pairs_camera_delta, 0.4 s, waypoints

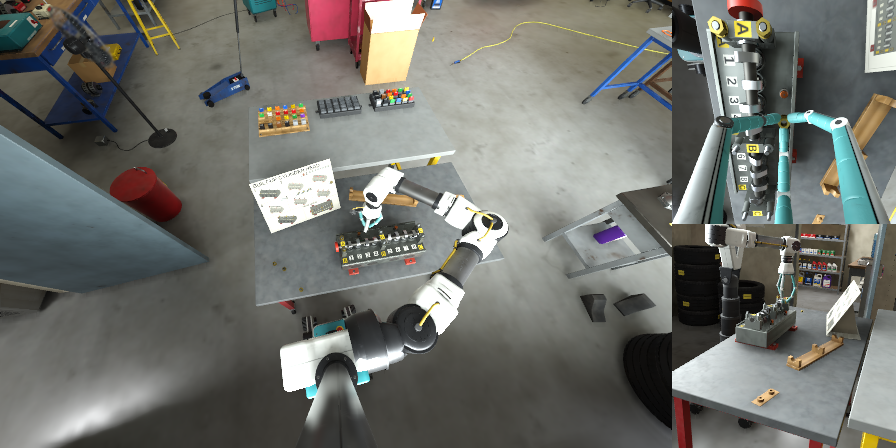R 146 12 1059, 0 45 89, 31 -85 43, 12, tips 0 -12 198, 10 6 199, -12 7 199. Base. Camera 1136, 0 -46 -89

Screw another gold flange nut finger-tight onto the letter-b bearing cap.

position x=+66 y=+6 z=-25 rotation rx=-0.1 ry=-15.2 rz=-29.6 grip=-12 thumb thumb_x=+0 thumb_y=+12 thumb_z=-4 index index_x=-15 index_y=-9 index_z=-6 middle middle_x=+17 middle_y=-9 middle_z=-7 | base forward=+0 left=+0 turn_left=+0.0
